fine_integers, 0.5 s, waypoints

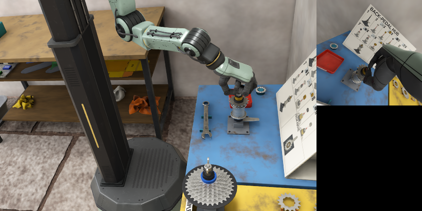R 545 -264 966, 4 0 -100, 100 -1 4, 4, tips 23 39 129, 24 69 131, 8 54 76, -13 51 67. Base. Camera 491 -1179 1679, -20 76 -62, 98 14 -14
54528,-26382,96593,22049,21936,449,358,2326,3895,12874,2425,6892,13121,779,5435,7599,-1334,5134,6709,0,0,0

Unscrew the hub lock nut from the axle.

54836,-26082,96494,12983,28361,612,0,2520,6006,11677,2922,4802,11727,780,5445,7601,-1329,5053,6761,-19,0,1
